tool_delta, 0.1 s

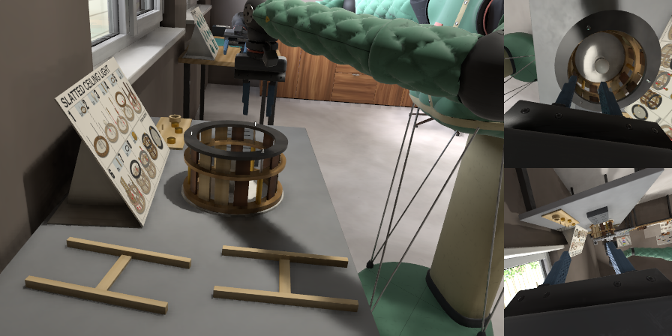R -43 287 1740, -8 42 -90, 100 -1 -9, 66. L 34 286 969, 1 100 0, -100 1 3, 41. Camera 1259, 3 41 91, 100 -8 0

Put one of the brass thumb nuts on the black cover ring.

R499500500 L467531508499500462500
